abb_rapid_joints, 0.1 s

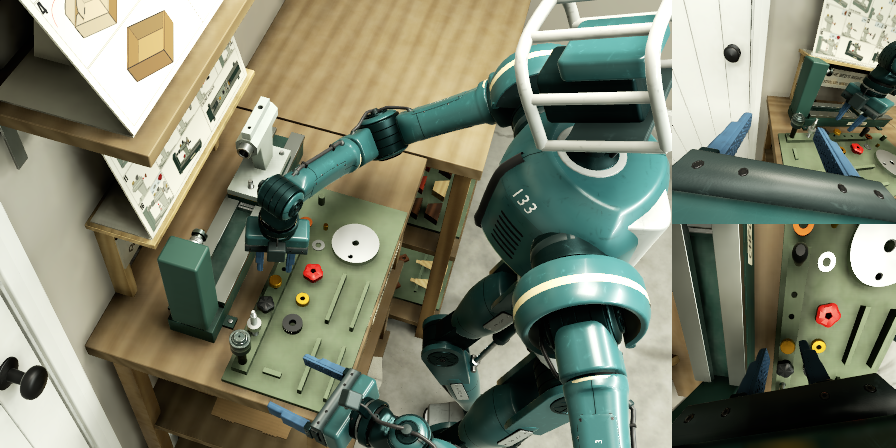R joints 55 8 -55 82 45 -107 -38, 501 -33 91, 7 -2 -100, -100 -4 -7, 42. L joints -30 80 4 131 -15 -10 -98, 445 257 196, 83 -49 -26, -51 -86 -1, 86. Torso joints 450. Base. Camera 406 776 1324, -1 -59 -80, -100 -3 4
T_ROB_R: MoveAbsJ [54.6,8.3,-54.8,81.9,44.6,-107.0,-38.4], vmax, fine, tool0;
T_ROB_R: g_MoveTo 41.8;
T_ROB_L: MoveAbsJ [-30.1,80.1,3.9,130.9,-14.7,-10.2,-98.0], vmax, fine, tool0;
T_ROB_L: g_MoveTo 85.9;
Set_torso [450.1];
Set_base [0.0,0.0,0.0];

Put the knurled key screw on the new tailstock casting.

T_ROB_R: MoveAbsJ [55.4,6.5,-54.9,77.0,47.2,-106.1,-40.2], vmax, fine, tool0;
T_ROB_L: MoveAbsJ [-30.3,80.1,4.1,130.9,-14.7,-10.2,-98.0], vmax, fine, tool0;
